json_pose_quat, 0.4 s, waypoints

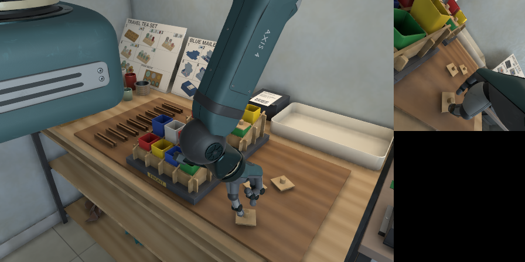R 392 -75 50, 0 -19 -98, 100 1 0, 15, tips 15 26 124, 15 68 125, 6 44 74. Base. Camera 19 -326 498, 57 64 -51, 75 -67 0
{"arm": {"position": [0.392, -0.075, 0.050], "rotation": [0.068, 0.700, 0.708, -0.066], "gripper": 0.015, "thumb": [0.015, 0.026, 0.124], "index": [0.015, 0.068, 0.125], "middle": [0.006, 0.044, 0.074]}, "base": [0.000, 0.000, 0.000]}

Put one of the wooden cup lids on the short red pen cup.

{"arm": {"position": [0.392, -0.075, 0.037], "thumb": [0.015, 0.025, 0.124]}}
